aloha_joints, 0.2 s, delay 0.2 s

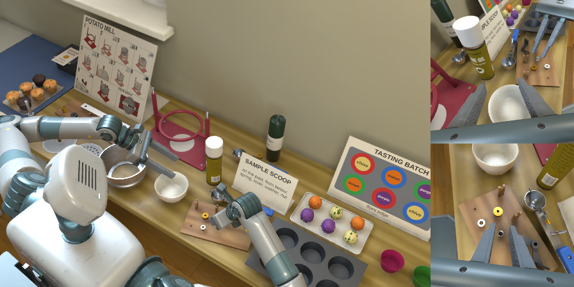R joints 41 34 -49 125 -118 86 -4, 504 -46 53, 14 50 -85, 96 -28 0, 28. L joints 48 65 -56 132 -108 47 3, 536 175 141, 40 -65 -64, -85 -53 0, 68. Torso joints 762. Base. Camera -191 -546 1317, 56 41 -72, 60 -80 1
[0.840, 1.140, -0.977, 2.295, -1.883, 0.820, 0.050, 0.53, 0.721, 0.586, -0.862, 2.188, -2.056, 1.493, -0.063, 0.22, 0.762, 0.000, 0.000, 0.000]

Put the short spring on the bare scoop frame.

[0.840, 1.140, -0.977, 2.296, -1.883, 0.820, 0.050, 0.53, 0.698, 0.584, -0.879, 2.177, -2.091, 1.474, -0.078, 0.22, 0.762, 0.000, 0.000, 0.000]
